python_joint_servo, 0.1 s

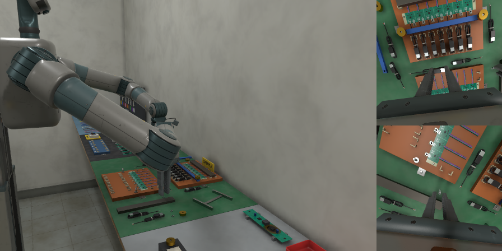R joints 55 34 -82 110 -121 88 -35, 502 -138 31, 0 0 -100, 94 33 0, 18. L joints 74 26 -99 102 -108 77 79, 550 84 75, 0 -1 -100, -1 -100 1, 33. Torso joints 815. Base. Camera 153 -1203 565, 38 90 -22, 92 -39 1
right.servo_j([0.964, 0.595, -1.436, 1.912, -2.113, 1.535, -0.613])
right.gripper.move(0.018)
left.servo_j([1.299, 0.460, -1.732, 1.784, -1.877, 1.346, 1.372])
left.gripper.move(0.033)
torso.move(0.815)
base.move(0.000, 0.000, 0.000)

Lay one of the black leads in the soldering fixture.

right.servo_j([0.958, 0.590, -1.442, 1.903, -2.127, 1.531, -0.610])
left.gripper.move(0.000)
